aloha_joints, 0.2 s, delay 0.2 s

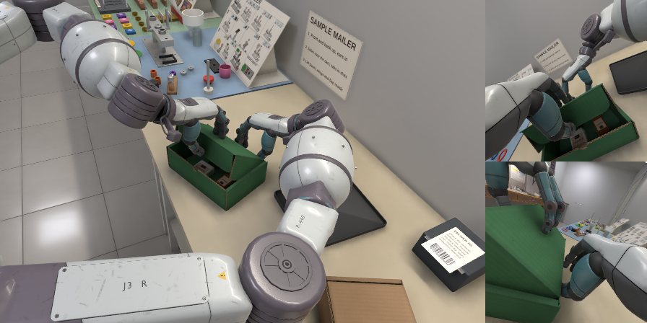R joints 116 37 -82 70 134 -71 -59, 829 -91 53, -23 27 -93, 9 96 26, 40, tips 22 27 153, 30 88 155, 5 88 154. L joints 134 26 -96 122 43 -94 101, 707 -63 135, 26 1 -96, -96 -7 -26, 51, tips 21 -26 153, 30 -96 154, 6 -98 154. Torso joints 277. Base. Camera 285 -591 690, 53 51 -68, 73 -68 6
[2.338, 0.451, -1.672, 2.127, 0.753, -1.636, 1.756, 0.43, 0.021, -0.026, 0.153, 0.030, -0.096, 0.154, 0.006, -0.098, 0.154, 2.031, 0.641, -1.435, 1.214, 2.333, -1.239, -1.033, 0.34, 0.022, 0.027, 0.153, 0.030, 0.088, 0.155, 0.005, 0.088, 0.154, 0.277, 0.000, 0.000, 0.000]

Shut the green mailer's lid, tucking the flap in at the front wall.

[2.321, 0.437, -1.724, 2.181, 0.616, -1.686, 1.823, 0.30, 0.022, -0.029, 0.152, 0.030, -0.093, 0.155, 0.006, -0.097, 0.154, 2.031, 0.641, -1.435, 1.214, 2.333, -1.238, -1.032, 0.34, 0.022, 0.028, 0.154, 0.030, 0.089, 0.155, 0.005, 0.087, 0.154, 0.277, 0.000, 0.000, 0.000]
